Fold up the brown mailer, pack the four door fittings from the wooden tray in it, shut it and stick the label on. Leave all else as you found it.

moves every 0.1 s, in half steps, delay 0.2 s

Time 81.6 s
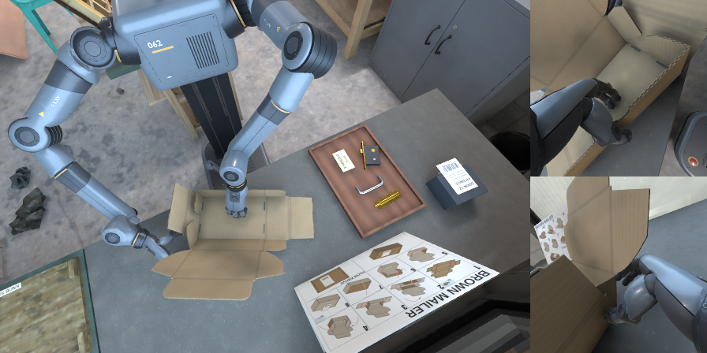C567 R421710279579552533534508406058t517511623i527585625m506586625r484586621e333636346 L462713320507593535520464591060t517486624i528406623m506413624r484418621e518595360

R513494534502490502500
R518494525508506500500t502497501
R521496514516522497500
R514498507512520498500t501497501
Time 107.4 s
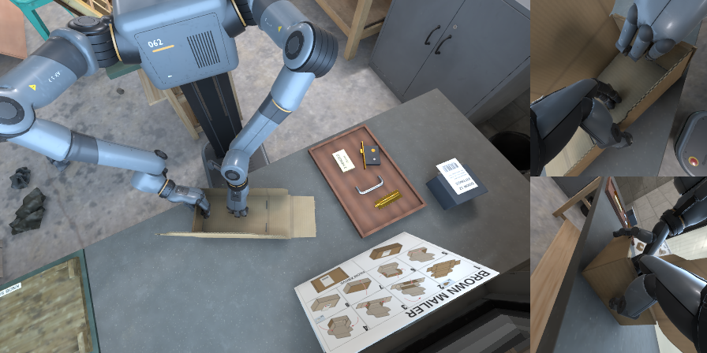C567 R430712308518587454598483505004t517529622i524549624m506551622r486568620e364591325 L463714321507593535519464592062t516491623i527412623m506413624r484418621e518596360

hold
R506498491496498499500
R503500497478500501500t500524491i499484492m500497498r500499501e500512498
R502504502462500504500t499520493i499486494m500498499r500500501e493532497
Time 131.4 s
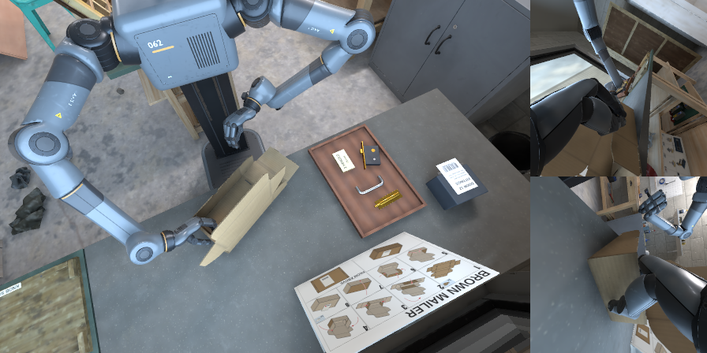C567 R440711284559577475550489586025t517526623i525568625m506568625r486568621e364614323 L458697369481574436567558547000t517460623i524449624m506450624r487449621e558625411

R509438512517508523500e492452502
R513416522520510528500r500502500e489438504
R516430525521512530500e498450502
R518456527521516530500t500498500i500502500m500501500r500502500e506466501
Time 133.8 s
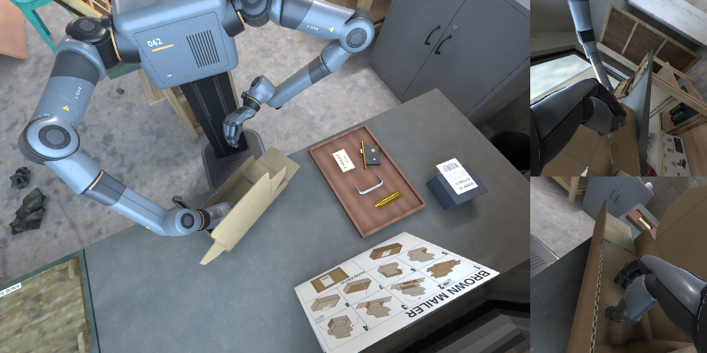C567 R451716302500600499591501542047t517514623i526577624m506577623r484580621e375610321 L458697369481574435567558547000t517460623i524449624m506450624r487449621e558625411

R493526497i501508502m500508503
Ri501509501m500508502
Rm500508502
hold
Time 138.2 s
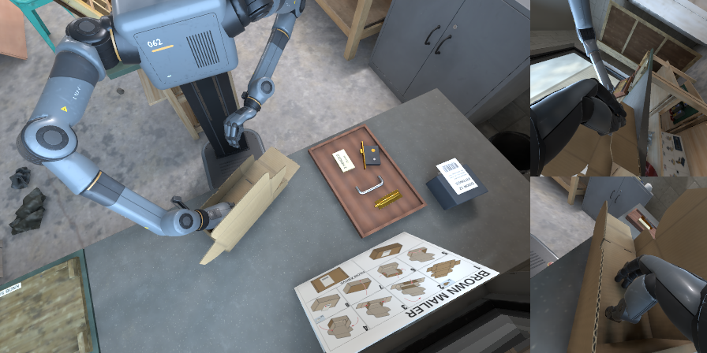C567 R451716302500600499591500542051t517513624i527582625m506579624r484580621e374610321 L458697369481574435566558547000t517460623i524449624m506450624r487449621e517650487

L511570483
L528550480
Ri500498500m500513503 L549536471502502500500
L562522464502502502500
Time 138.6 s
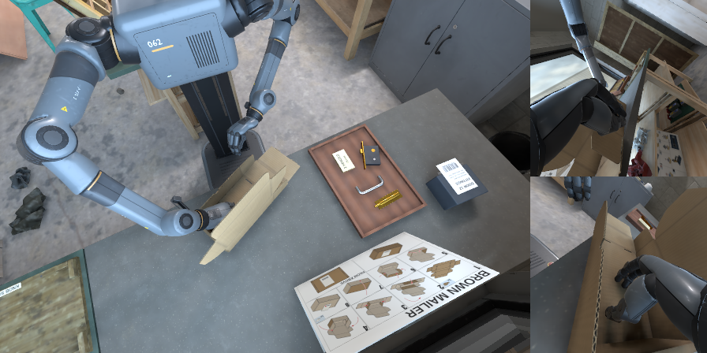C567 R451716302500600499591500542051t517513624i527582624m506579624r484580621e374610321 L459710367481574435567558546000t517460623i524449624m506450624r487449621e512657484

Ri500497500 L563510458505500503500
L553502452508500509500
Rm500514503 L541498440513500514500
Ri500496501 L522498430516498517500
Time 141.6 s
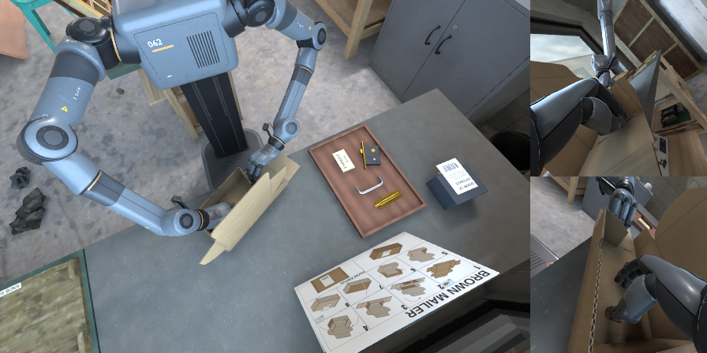C567 R451716302500600499591500541050t517513624i527580625m506580624r484580621e374610321 L475715344465578449556561556000t517460623i524449624m506450624r487448621e534663455

L600488509517500511500
L599490483519500512500e546458474
L589496459517500513500e541476451
L584504435515500511500e537488431
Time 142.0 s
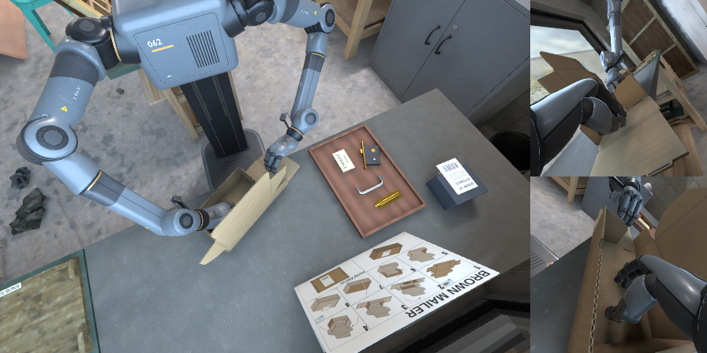C567 R451716302500600499591500541050t517513624i527580625m506580625r484580621e374610321 L494712350462581455554559561000t517460623i524449624m506450624r487448621e540652461

L586508423514500507500e530496420
L580510426511500506500
L562510436510500508500
Ri499493499 L514510440505498513500
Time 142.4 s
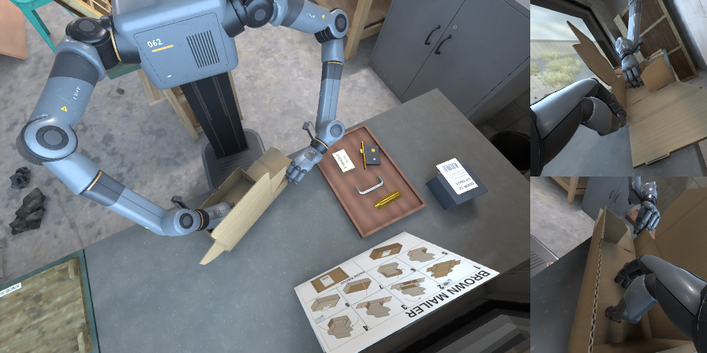C567 R451716302500600499591500541050t517513624i527580625m506580625r484580621e374610321 L512713337456582464550556567000t517460623i524449624m506450624r487448621e548648447

L468510445499496516500
L448508476496498511500
L447502511497498505500
Ri500501500 L451502537498498500500
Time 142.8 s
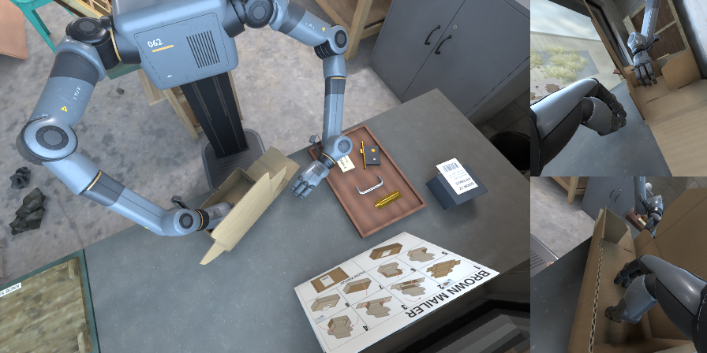C567 R451716302500600499591500541048t517513624i526574624m506581624r484580621e374610321 L512714326448578465543559568000t517460623i524449624m506450624r487448621e548653434

Ri500505501 L455504546498500498500
Ri501506501m500515503 L446504536495500495500
Ri501507501m500514503 L437504520492500491500
Ri501508500 L432504498491500488500
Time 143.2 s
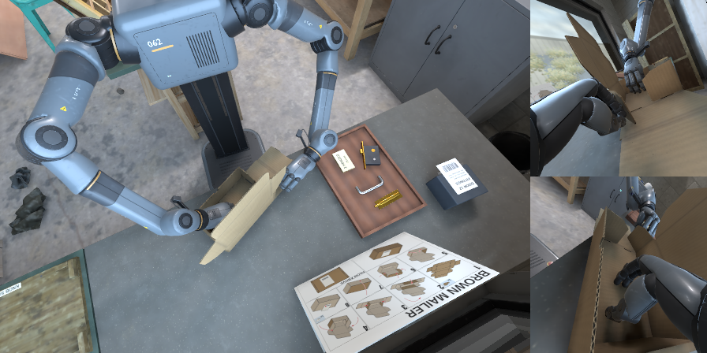C567 R451716302501600498591500541048t517513624i526574624m506582624r484580621e374610321 L501714334449577463543561567000t517460623i524449624m506450624r487448621e545655442

Ri501509500m500513503 L432504478489500486500
Ri501509500 L439506462484500483500
Rm500512503 L450506449481500479500
L466504438486500483500
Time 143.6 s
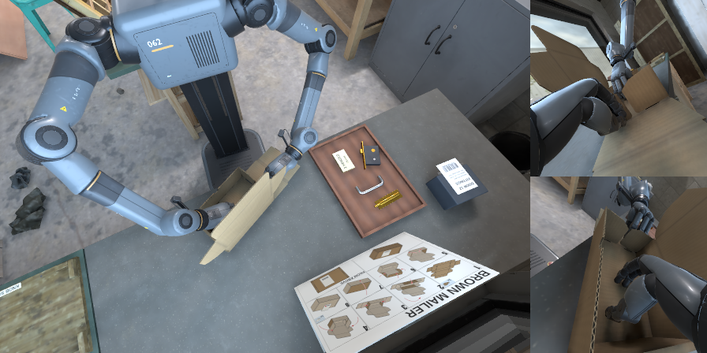C567 R451716302500600498591500541051t517513624i527580624m506582624r484580621e374610321 L486715333457579456549561562000t517460623i524449624m506450624r487448621e541659446

L482504434491502488500
Rm500512504 L495502456
Ri500501501 L501504484500500498500
Rt500502500m500507503 L505504495
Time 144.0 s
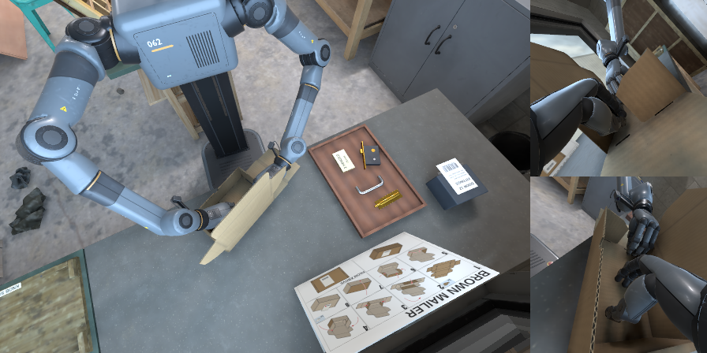C567 R451716302501600498591500541052t517513624i527583624m506582624r484580621e374610321 L479715321466578448557561555000t517460623i524449624m506450624r487450621e536666437

Rt500507500i500496500m500501501
Rt501512499i499493500m500498500
Rt500498500i500497500m500499500
Rm500500501
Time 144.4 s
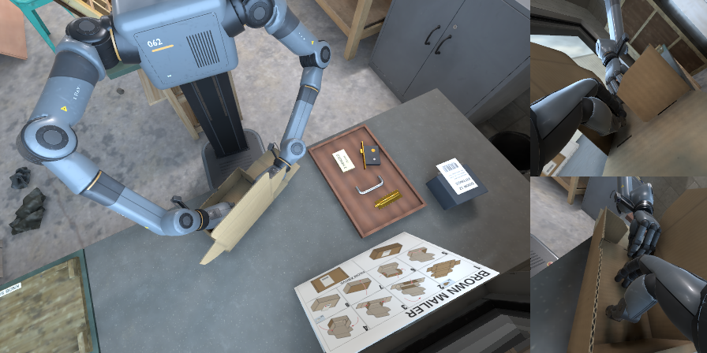C567 R451716302501600499591500542048t517516624i527582625m506580624r484580621e374610321 L479715321466578448557561555000t517460623i524449624m506450624r487449621e536666435

Rt500493500m500502501
Rt500493500 L502502502500500502500
Rt500495500m500503501 L507502525505500505500
Rt500499500 L517502550510500510500
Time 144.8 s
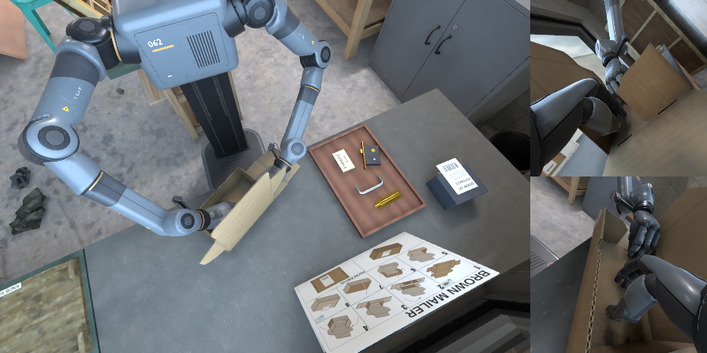C567 R452716302500600499591500542048t517514623i527580624m506578624r484580621e375610321 L480715321466578448557561555000t517460623i524449624m506450624r487448621e536666435

Rt500501500m500503501 L532502557514500516500
Ri500498500 L546500552514500517500
Rm500504501 L549498549504500509500
Ri500498501m500504502 L547498556489500496500
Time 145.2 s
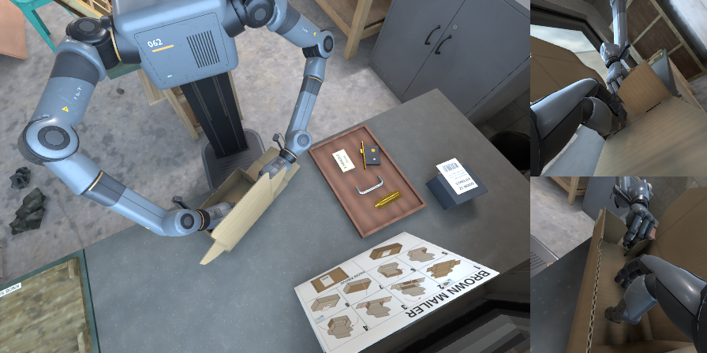C567 R451716302500600499591500542051t517512623i527581624m506579624r484580621e375610321 L485715332459579454551561560000t517460623i524449624m506450624r487448621e539662443

Rt500502500 L534492575474500481500
Ri500497501m500504502 L522484585466502474500
Rt500501500m500505502 L512490555476500483500
L503500514
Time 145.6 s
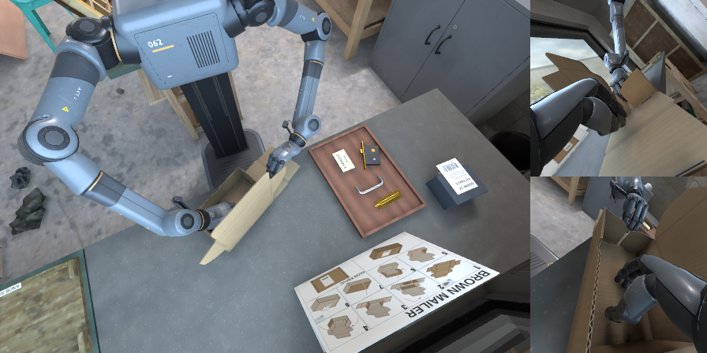C567 R451716302500600500591500542050t517513623i527581625m506579624r484580621e375610321 L493712347464575445556565552000t517460623i524449624m506450624r487448621e537657459

hold
hold
Ri500497500m500506502 L501502496
hold
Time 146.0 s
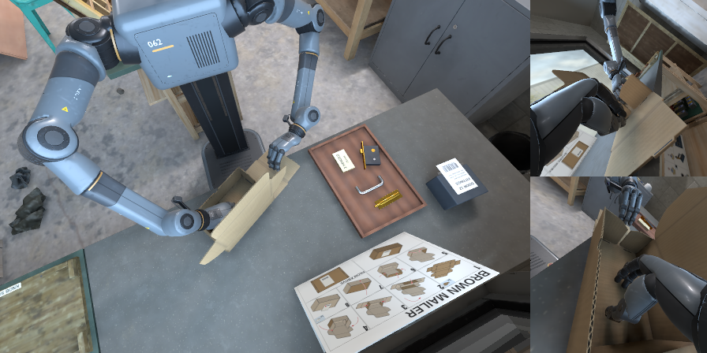C567 R451716302500600500591500542050t517514623i527581625m506579624r484580621e374610321 L494711351468572439559566547000t517460623i524449624m506450624r487448621e532656468

Ri500496500
L499502496
Rm500507502
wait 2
L510498537498502498500
Ri500495500m500508502 L520496575496502499500
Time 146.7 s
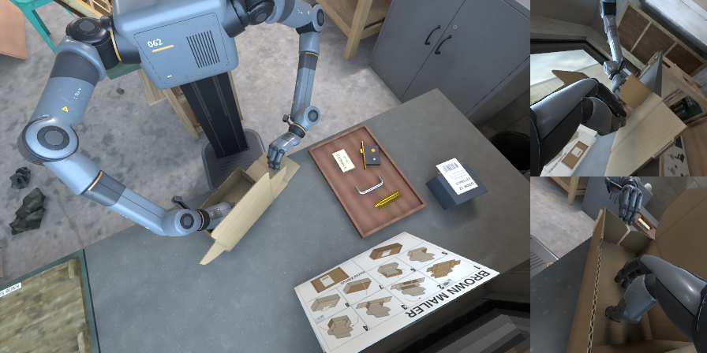C567 R451716302500600499591500541050t517514623i527581625m506579624r484580621e374610321 L494711351468572439559566547000t517460623i524449624m506450624r487448621e532656468

L522496585494502499500
L519500578494502499500
L514502568492502502500e467474548
L511508561491502504500
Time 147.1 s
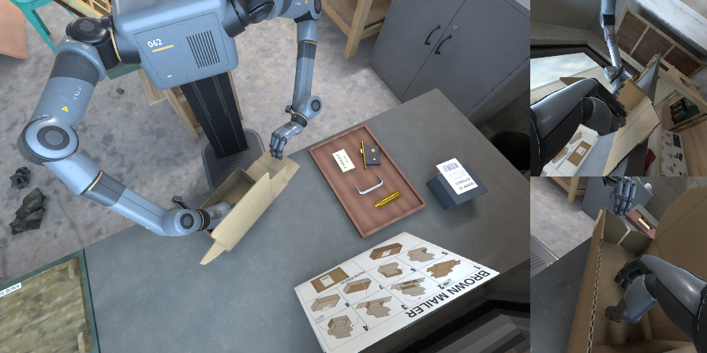C567 R451716302500600499591500541050t517514623i527581625m506579624r484580621e374610321 L497710365468571437560567544000t517460623i524449624m506450624r487448621e529649478

Rm500509503 L510536559488504509500t500498500i500501500m500499500r500499500
L509564553484506514500t500501500i500497500m500496500r500496500
Ri499494500 L502576530484506514500t500507501i501490501m500491501r499492500
Rm500509503 L495578507490504510500i501490501m500490501r499492500
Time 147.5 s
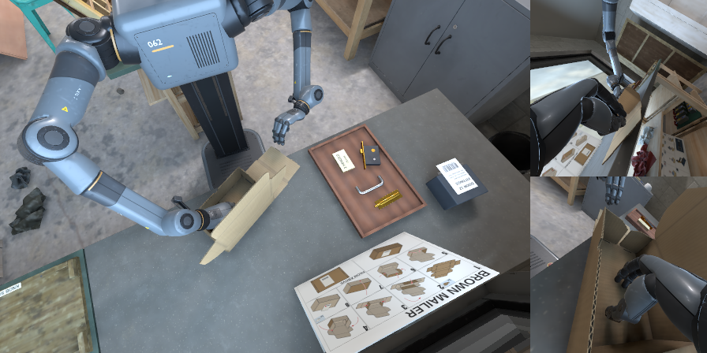C567 R451716302500600499591500541050t517514623i527581625m506579624r484580621e374610321 L500712380464564432558572538000t517460623i524448624m506449624r487448621e522646486

Rm500510503 L487570486i501493500m500493500r499494500
L478556472500502502500t500501500i500500499m500498499r500498500
L464528455t500503500i500498500m500497500r500497500
L455498444t500502500i500499500m500498500r500498500
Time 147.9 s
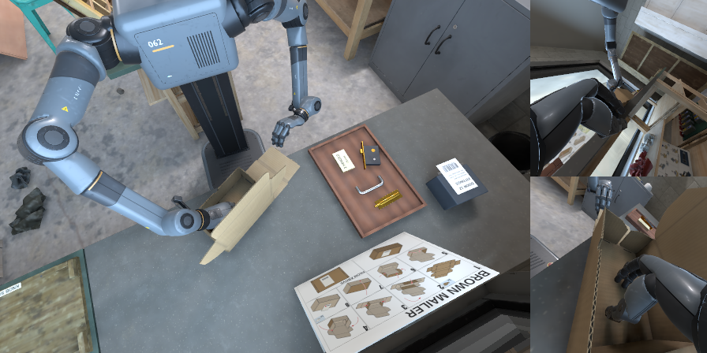C567 R451716302500600499591500541049t517514623i527581625m506579624r484580621e374610321 L499728384458555428553579529011t517466624i525439625m506440625r486440621e519658479

Ri499494500m500511503 L461462453503498497500t500506500i501494500m500494500r499494500
L474436463505498495500t500502500i500498500m500498500r500498500
Ri499493500 L484430464507498494500t500507500i501493500m500494500r499493500
L492434455507498494500t500506500m500495500r499492500
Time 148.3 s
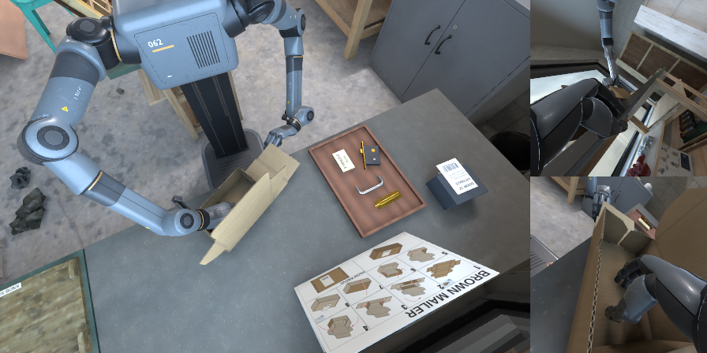C567 R451716302500600499591500541049t517514623i527580625m506579624r484580621e374610321 L490728374458555428554579529015t517469624i525438625m506437624r486437621e517662476

Rm500512502 L502442440505498497500m500494500
L508450431505498497500t500501500i500499500m500497500r500499500
L505460436505498497500t500505500i500495500m500493500r500497500
L497470447503498497500t500508500i501492500m500489500r499494500
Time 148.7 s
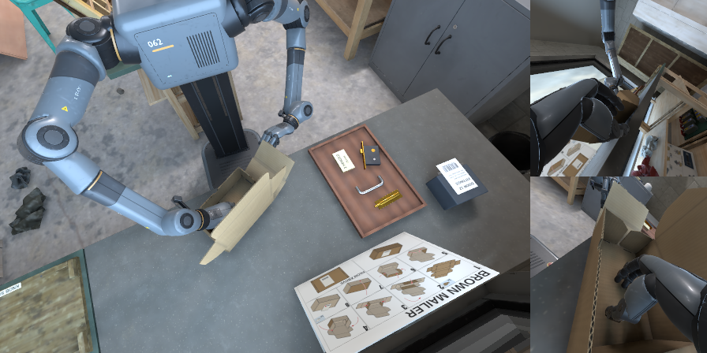C567 R451716302500600499591500541050t517514623i527581625m506579625r484580621e374610321 L488713365461560430556575534028t516475624i526431625m506431624r485429621e521658477

L493476457503498497500m500488500
Rm500513502 L489480459503498497500m500490500
Ri499492499 L487482460503500497500
L487482460503500497500t500502500i500498500m500495500r500498500
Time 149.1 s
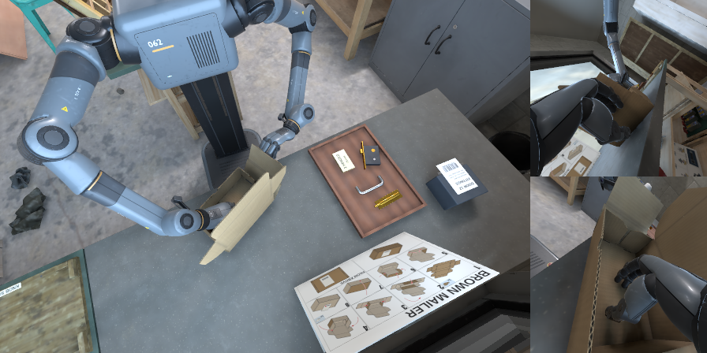C567 R451716302500600499591500541050t517514623i527581625m506579624r484580621e374610321 L488706354464563432558573537042t516482624i526424625m506422624r485424621e526658472

L483484459505498497500t500506500i501495500m500493500r500495500
L480486455
Rm500513503 L478486452503498497500
L475488450t500503500i500497500m500497500r500497500
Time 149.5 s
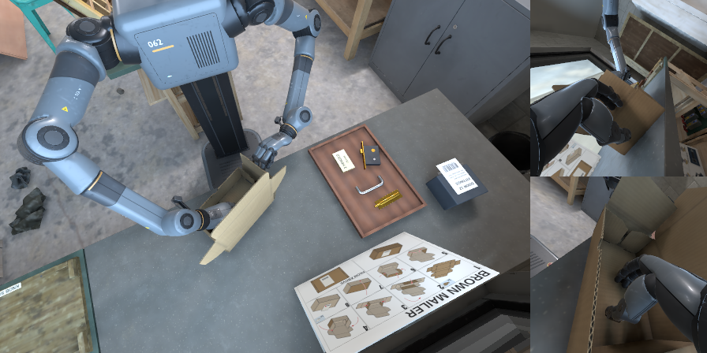C567 R451716302500600499591500541050t517514623i527580625m506580624r484580621e374610321 L484702346466566433559570539050t516485624i526421625m506416624r485421621e530660466

L475490448t501503500i501493500m500496500r500497500
L472494447503498495500i501489501m500498500
Ri500500501 L474502454510494479500i501488501m500502501
Ri500501500 L480510465519488463500t500501500m500504500
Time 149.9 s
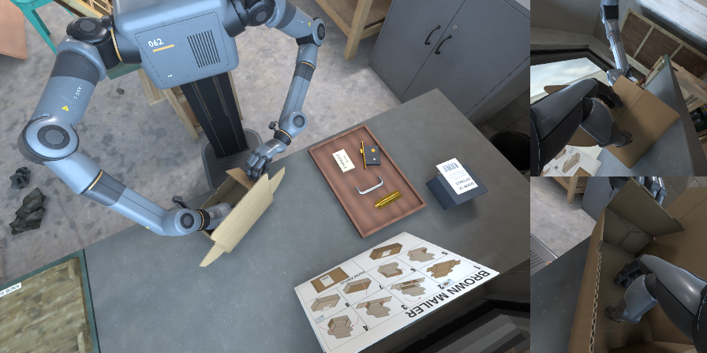C567 R452716302500600498591501541047t517514623i526574624m506581624r484580621e374610321 L479698337467567434560569541057t516490624i526423624m506411624r484416621e533663457

Ri500502500 L487516476524484460500i500496500m500504500
Ri500502500m500510503 L492524481527482464500i500499500e580412377
Ri500503501m500509503 L498536482534482468500i500501500e552422370
Ri500504501 L502544481539484471500i500503500e523444379
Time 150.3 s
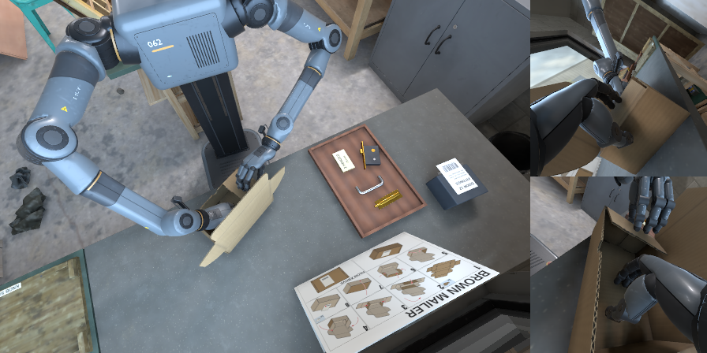C567 R451716301500600498591500541049t517514623i526575624m506582624r484580621e374610321 L475700330488580441570549552063t517492624i527411625m506414624r484415621e546654440

Rm500508503 L504532489529490482500i500504500
R497526503i500505500m500507503 Li500504500
Rm500506503 Li500504500
Ri501506500m500505503 L503504497i500505500
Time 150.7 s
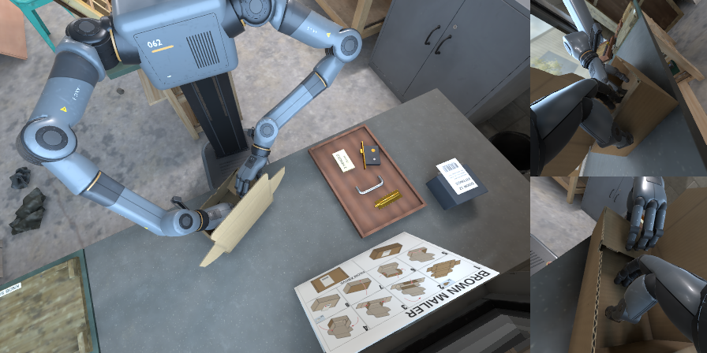C567 R451716301501600498591500541050t517514623i526576625m506583624r484580621e374610321 L475707327511592461570521569063t517492624i527411625m506415624r484415621e553642416

L501504496502500498500t500498500i500501500m500502500r500502500
Rm500506503 L501510496503498495500t500493500m500508500r501508500
R492526502 L500514498505496493500t500489500m500512500r501512500
Ri500502501m500506504 L500516498505496493500t500489500m500511500r501511500
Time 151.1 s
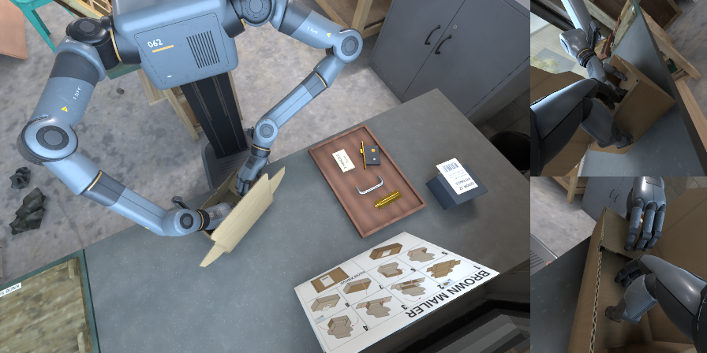C567 R451716301501600498591500541051t517514623i527580624m506582624r484580621e374610321 L476707328512592462570519569062t517492624i527412625m506415624r484415621e553642416

Rm500505504 L499516496505496493500t500499500i500503500m500500499r500499500
L502514498505496493500t501498499i500504500m500499499
Rm500505503 L502514498505496493500t501494499i499508500m500501500r500496500
Ri500501500 L502512498505496493500t500495499i500506500m500503500r500501500
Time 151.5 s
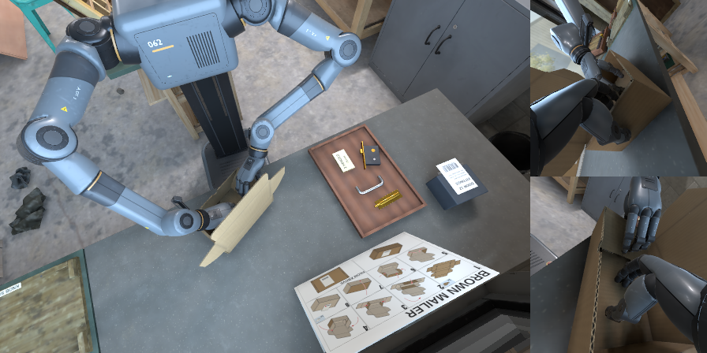C567 R451716301501600498591500541051t517514623i527581625m506581625r484580621e374610321 L476710328518592465568514572050t516484624i527413625m506423625r485426621e552643413

Rm500505503 L502510498503498495500t500496500m500504500r500503500
L502508498503498495500t501495500i500504500m500503500r500504500
Ri500500499 L504508499503498495500t501494500i500505500m500503500
Rm500504502 L504508499t501493499i500505500m500504500r500503500
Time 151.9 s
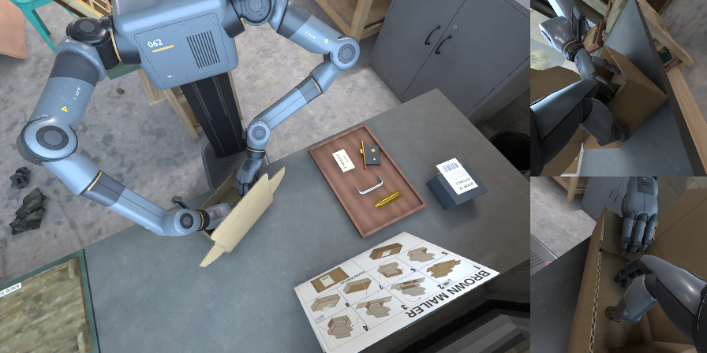C567 R451716301501600498591500541051t517514623i527581625m506581625r484580621e374610321 L476712329523592468567509574044t517481623i527418625m506423624r485423621e551644411

L504508499502498498500t501492499i500506500m500505500r500503500
Ri500499500 L504506499t501491498i500507499m500505499r500503500
L504506501t501491498i500507499m500506499r500503500
R492526502 L504506501500500498500t501490498i500507499m500506498r500503500
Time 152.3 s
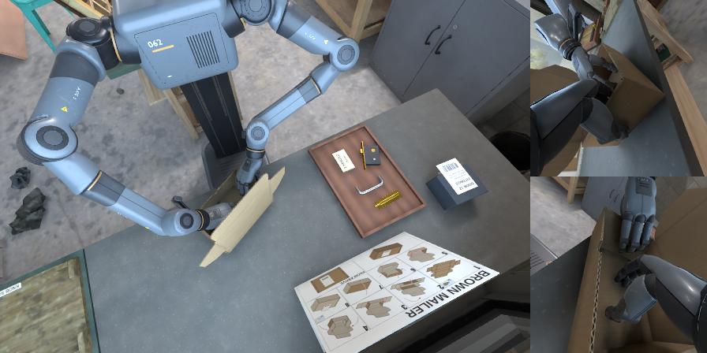C567 R451716301501600498591500541051t517514623i527581624m506581624r484580621e374610321 L477713330526592469566506575036t517476623i526422625m506426624r485427621e551645411

L502504502t502491499i500506500m500506499
Rm500504503 L502502502t502491499i500506500m500507499r500503500
L502502502498502500500t502490498i500506499m500507499
Ri500499500 L504502501494504501500t502489497i500508498m500508498r500503500
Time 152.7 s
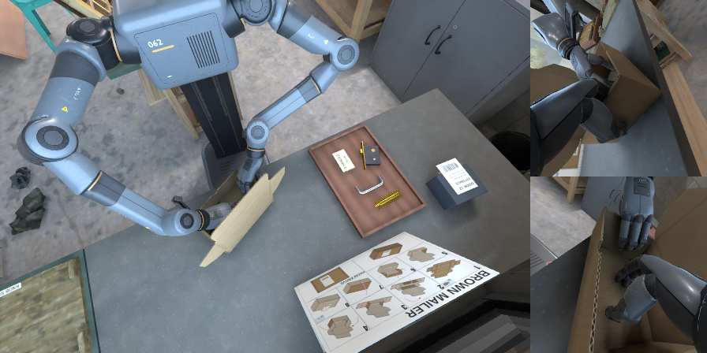C567 R452716302501600498591500541050t517514623i527580624m506581624r484580621e374610321 L477713331527591469566505575025t516470622i526427624m506430624r485431621e551645412

Ri500499501 L505502503490504502500t502488497i499509498m500509498r500503500
Rm500503503 L505500503488504502500t502488496m500509497r500503500
Ri500498501 L505498503488504502500t502487496i499510498m500510497
L505494503489504504500t502487496i499511498m500512496r500504499
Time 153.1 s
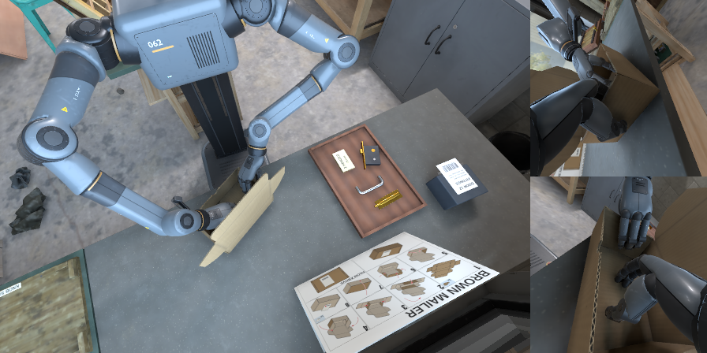C567 R452716302501600498591500541050t517514623i527580625m506581624r484580621e374610321 L478713331526590464568509573021t517467622i526429624m506432625r486434621e552645415

L505490505489506504500t502486496i499512498r500505498
L505490503490504502500t502485495i499513497m500513495
Ri500498499 Lt502484495i499514497m500514495
Lt502482494i499514496m500514495
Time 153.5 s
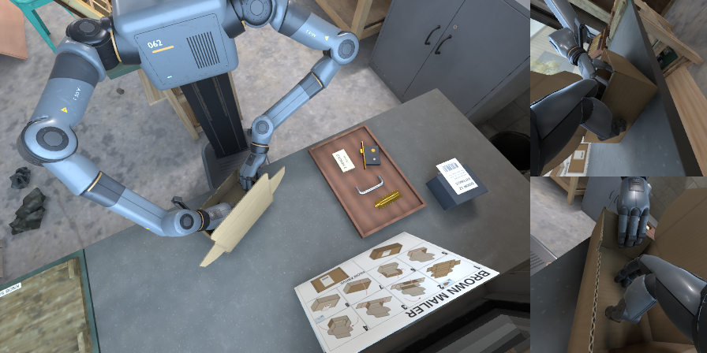C567 R452716302501600499591500541050t517514623i527580625m506581625r484580621e374610321 L478713332522587456570517569019t517466622i526429625m506432625r486434621e552646420

Lt502482493i499513496m500513495
Lt502480492i499513496m500513495r500503499
Lt501480492m500513495r500503499
Lt502479492
